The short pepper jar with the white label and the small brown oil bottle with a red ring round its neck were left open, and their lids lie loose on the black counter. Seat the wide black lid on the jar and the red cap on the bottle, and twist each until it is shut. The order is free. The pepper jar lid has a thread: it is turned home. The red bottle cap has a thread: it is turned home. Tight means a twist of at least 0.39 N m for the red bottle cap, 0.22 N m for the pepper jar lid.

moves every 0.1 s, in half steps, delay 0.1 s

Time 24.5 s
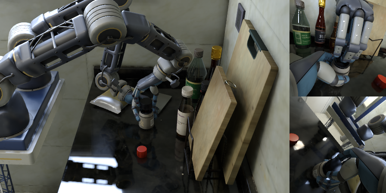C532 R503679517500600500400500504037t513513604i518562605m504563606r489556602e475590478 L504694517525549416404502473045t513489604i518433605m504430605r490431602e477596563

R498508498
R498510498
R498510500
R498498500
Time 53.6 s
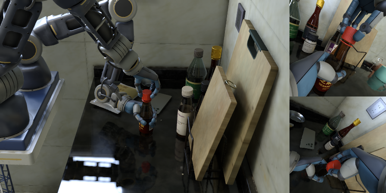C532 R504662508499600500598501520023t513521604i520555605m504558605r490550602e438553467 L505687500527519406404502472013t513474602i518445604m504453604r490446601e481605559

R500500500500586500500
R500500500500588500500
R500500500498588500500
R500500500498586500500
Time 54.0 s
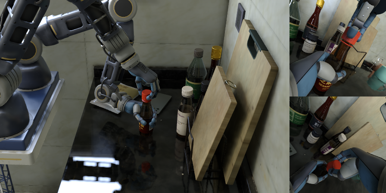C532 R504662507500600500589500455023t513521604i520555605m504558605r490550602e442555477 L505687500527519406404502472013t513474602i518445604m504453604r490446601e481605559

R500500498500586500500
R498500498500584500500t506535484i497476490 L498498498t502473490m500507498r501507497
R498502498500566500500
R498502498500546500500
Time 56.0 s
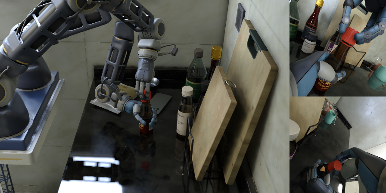C532 R504663507500600500471500404024t506520604i517555605m503558605r490547601e459571488 L505687500526519405404502474013t512474602i518445603m503453604r490446600e481605559

R498500498502522500500t520537482i499478491
R498498500500498500500i501479492r500501500 L498498500500500500500
R498498500
hold
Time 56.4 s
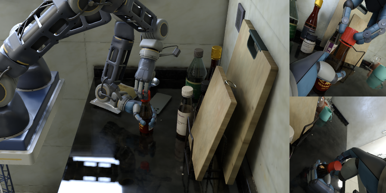C532 R504663507500600499468499405023t508520604i519555606m502558605r489547601e460571488 L505687500524519405403502475013t512474602i518445603m503453604r490446600e481605559

Rt519537482i498477490r500499500
Rr501497499
R498498498500504500500
R498500498500530500500i501478492r501499499
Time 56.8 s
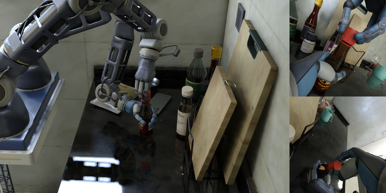C532 R504663507500600499467499405017t521525603i515553605m502556605r489547601e460571488 L505687500525519405403502475013t512474602i518445603m503453604r490446600e481605559

R498500500500564500500t504530486i501482493r501498499
R496500503502560500500t491508497i501487495m501493498r500498500
R496498503502530500500t490502502m501493499r500499500
R498498500500496500500t491503500r500498500 L498498500500500500500
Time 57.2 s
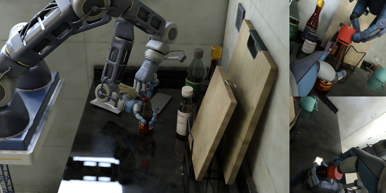C532 R504663506500600500437500423000t524550593i515539601m504546602r490545601e463574487 L505686501526518405404502474013t514474603i517445603m503453604r491446601e481605560

Rt493504499i501491496r500498499 Lt502474490m500508496r500507497
Rt493507497i501490496m500494498
Rt493507497
Rt492508496i500489495m500494498
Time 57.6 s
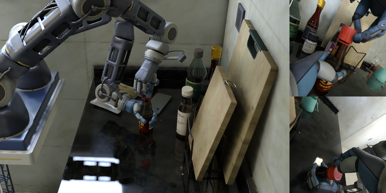C532 R504663506500600499440499420000t525550595i517537601m504544602r490544600e463574487 L505686501526517405404501474013t514474603i517445603m503453603r490447601e481605560

R498498500t492506497i499491494
Rt492499502i499495497m500497500r500501501
Rt491492506i499499499m500499501r500502501 Lt500474490
Rt490485509i499504501m500502502r500503502
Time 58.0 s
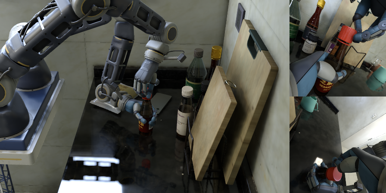C532 R504663505500600499440499420000t524548597i515538601m503543603r490544601e463574487 L505686501526517405404501474013t515474603i517444604m503453603r490447600e481605560

Rt494482509i500507501m500503502 L497498496
Rt493480508i500509502m500505502r500504501
Rt492473507i499517504m500511502r500510501
R498498502t492468505i499527503m500520501r500520501
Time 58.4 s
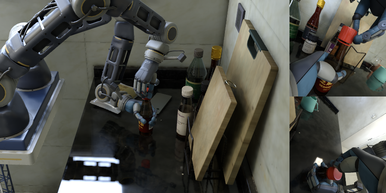C532 R504663505500600499440499420000t522535604i515546603m503549606r490549602e463574487 L505686501526518405404502474013t514474603i518444604m503453603r490447600e481605560

Rt492472502i500525501m500517500r500517500
R499498504500496500500t493478498i501517499m500513499
R498496502500492500500t492485497i502507500m500507499r500507499
R498490500500482500500t495494498
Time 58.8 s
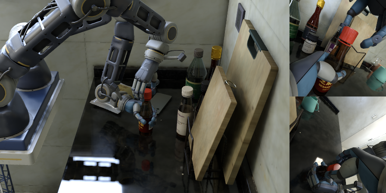C532 R504663506500600499442499418050t514506605i515570604m503567605r490567602e463574487 L505687501526518405404502474013t513474603i518444604m503454603r490447600e481605560

R498486498500472500500t499501500
R498484498500466500500t501505500i501499500
R498482498502464498500i501499500
R498482500502464500500t501503500
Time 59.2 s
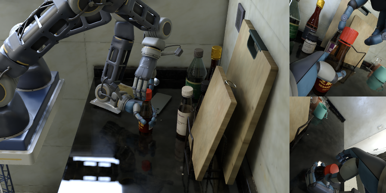C532 R504660506500600500464500407050t513508604i517570605m503569605r490570602e459570487 L505687501526518405404502474013t513474603i518444604m503454603r490447600e481605560

R498482500500464500500t500502500i501499501
R498482498500464500500
R498482500500464500500
R498482500500464500500
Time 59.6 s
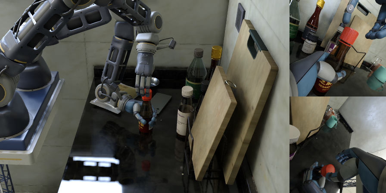C532 R504656506500600500491500400048t513509604i518569606m503569605r490570602e454565485 L505687501526518405404502474013t513474603i518444604m503454603r490447600e481605560

R498482500500464500500
R498486498500470500500
R498490498500480500500
R498492500502490498500
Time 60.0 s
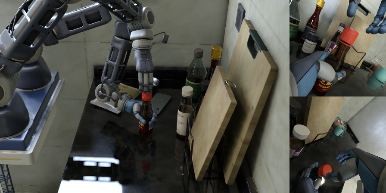C532 R504653506500600500513500401047t513509604i518569606m503569605r490570602e450562484 L505687501526518405404502474013t513474603i518444604m503454603r490447600e481605560

hold
R498498500500500500500
hold
hold
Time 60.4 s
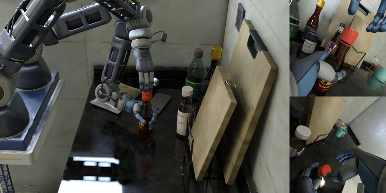C532 R504653506500600500514500401047t513509604i518569606m503569605r490570602e450561484 L505687501526518405404502474013t513474603i518444604m503454603r490447600e481605560

R496502503
R497508509498500500500
R498514513494500503500
R498522513494500503500
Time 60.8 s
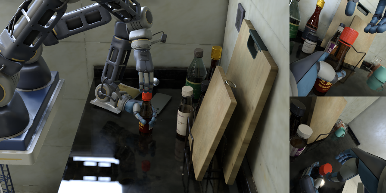C532 R504655508499600498514499401047t513509604i518569606m503569605r490570602e452563485 L505687501526518405404502474013t513474603i518444604m503454603r490447600e481605560

R498528511
R497528505 Lt501474490i499511497r500505498
R496524499
R498516498
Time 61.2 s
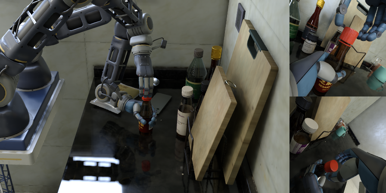C532 R504661509498600497515497401047t513509604i518569606m503569605r490570602e455566487 L505686501526518405404502474012t512474602i517445603m502454603r490447600e481605560

R498508498 Li500509498
hold
hold
R498498500t500501500i500499500m500499500r500499500
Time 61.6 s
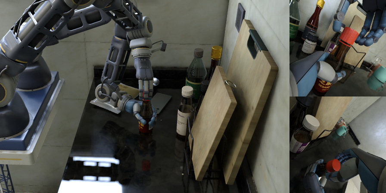C532 R504662509498600497514497401047t513509604i518569606m503569605r490570602e455567487 L505687501526518405404502474012t512474602i518446603m502453603r490447600e481605560

Rt500505500i500495500m500495500r500495500
hold
Rt500505500i500495500m500495500r500495500
Rt500504500i500494500m500495500r500495500
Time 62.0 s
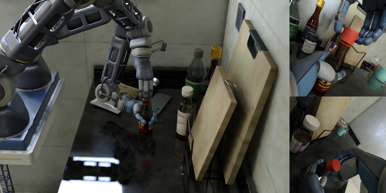C532 R504662509498600497514497401038t513514605i518564606m503564605r490565602e455567487 L505687501526518405404502474012t512474602i518446603m502453603r490447600e481605560

Rt500504500i500494500m500495500r500495500
Rt500504500i500494500m500495500r500495500
Rt500504500i500494500m500495500r500495500
Rt500504500i500499500m500495500r500495500
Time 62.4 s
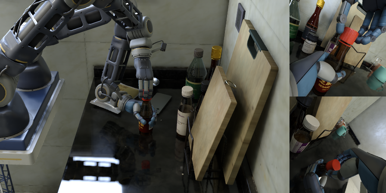C532 R504662509498600497514497401029t513517605i518559606m503559605r490559602e455567487 L505686501526518405404502474012t512474602i518446603m502453603r490447600e481605560

Rt500499500m500495500r500495500
Rt500506499i500494499m500499500r500494500
Rt501513497i499490497m500498498
Rt501516496i499489497m500498498
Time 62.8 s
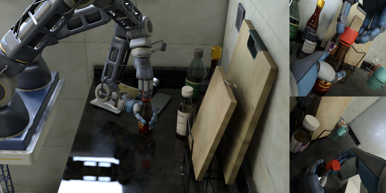C532 R504662509498600497514497401027t513518605i518558606m503557605r490553602e455567487 L505686501526518405404502474012t512474602i518446603m502453603r490447600e481605560

Rm500497498
Rt501515497i500489498m500495499r500499500
Ri500488497
hold
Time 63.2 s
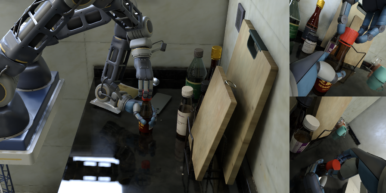C532 R504662509498600497514497401026t513519604i518558606m503557605r490551602e455567487 L505686501526518405404502474012t512474602i518446603m502453603r490447600e481605560

hold
R498498500500516500500t502524493i499483495m501493498
R498500498500538500500t503528490i499481494m501492497
R498500498500550500500t503527491r500499500
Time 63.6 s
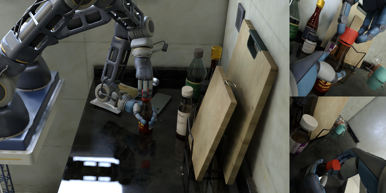C532 R504663509498600497501497400025t511520604i519557606m503557605r490551602e457569488 L505686501526518405404502474012t512474602i518446603m502453603r490447600e481605560

R498502500500554500500t505527491i498482494m500491497
R498502500500540502500t507528490i497481494m500490497
R498502500500518502500t511531488i497480493m500488496 Lt504474490m502507497
R496502499500506500500t513534485i497479492m500487495
